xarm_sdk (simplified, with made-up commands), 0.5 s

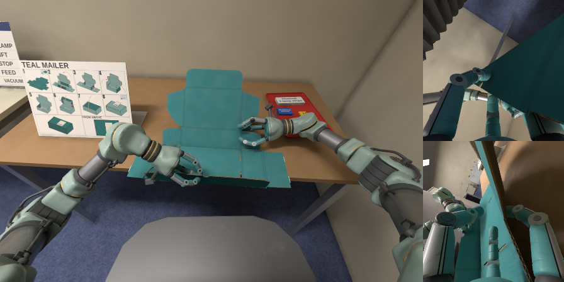R 588 -123 869, 6 98 -19, -3 -19 -98, 38, tips 0 -27 146, 23 13 147, -23 13 146. L 400 42 857, -8 -75 -66, 54 52 -66, 0, tips 0 4 145, 10 -6 144, -4 -4 146. Base. Head -1 47. Camera 105 -1 1340, 68 -1 -73, -1 -100 0
right.set_servo_cartesian([588.0, -123.0, 869.1, -101.2, 0.9, -3.5])
right.set_gripper_position(225)
right.move_thumb(0.0, -26.9, 146.5)
right.move_index(23.1, 13.4, 146.8)
right.move_middle(-23.3, 13.3, 146.4)
left.set_servo_cartesian([400.0, 42.0, 857.2, -135.1, 21.3, 153.8])
left.set_gripper_position(0)
left.move_thumb(0.0, 4.3, 145.2)
left.move_index(10.3, -5.7, 144.1)
left.move_middle(-4.0, -4.0, 145.9)
base.move(0.0, 0.0, 0.0)
head.move(-0.5, 47.0)

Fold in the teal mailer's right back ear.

right.set_servo_cartesian([568.3, -166.2, 860.1, -125.1, 0.4, -4.3])
right.set_gripper_position(324)
right.move_thumb(0.0, -36.2, 146.5)
right.move_index(31.8, 18.3, 146.9)
right.move_middle(-31.4, 17.9, 146.4)
left.set_servo_cartesian([399.8, 41.4, 855.1, -135.3, 21.1, 153.6])
left.set_gripper_position(200)
left.move_thumb(0.0, -21.0, 126.5)
left.move_index(-18.6, 11.1, 119.4)
left.move_middle(28.1, 15.9, 113.8)
base.move(0.1, -0.1, 0.0)
